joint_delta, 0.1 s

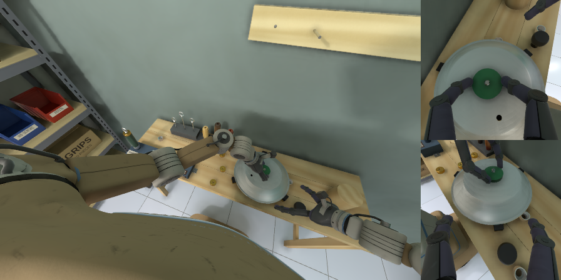R joints -2 51 -24 115 -41 -20 133, 342 -220 105, 44 55 -71, 78 -62 0, 126, tips 0 -75 146, 0 74 147. L joints 37 -10 -41 57 -44 -44 112, 429 -109 91, 22 -56 -80, -92 -38 1, 48, tips 0 26 146, 0 -39 147. Torso joints 580. Base. Head 21 53. Camera 86 24 681, 56 22 -80, 35 -94 0

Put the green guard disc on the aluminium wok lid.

Rt500501500i500499500 L498500495491511509491485t500496499i500507500 B500500500 E499500
